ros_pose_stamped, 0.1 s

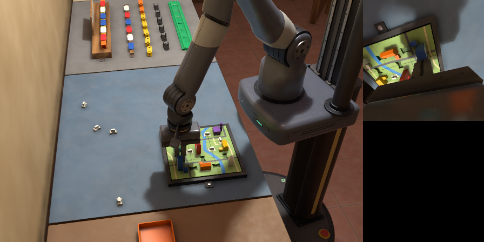R 444 92 880, 0 0 -100, 98 -22 0, 5. Base. Camera 753 916 1768, -27 -71 -64, -93 36 -1
pose: {position: {x: 0.4436, y: 0.0921, z: 0.8803}, orientation: {x: -0.780, y: -0.626, z: -0.002, w: 0.001}}
gripper: {position: 0.0047}
base: {forward: 0.0000, left: 0.0000, turn_left: 0.000}

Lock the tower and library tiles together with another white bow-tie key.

pose: {position: {x: 0.4443, y: 0.0927, z: 0.8797}, orientation: {x: -0.780, y: -0.626, z: -0.002, w: 0.002}}
gripper: {position: 0.0147}
base: {forward: 0.0000, left: 0.0001, turn_left: 0.000}
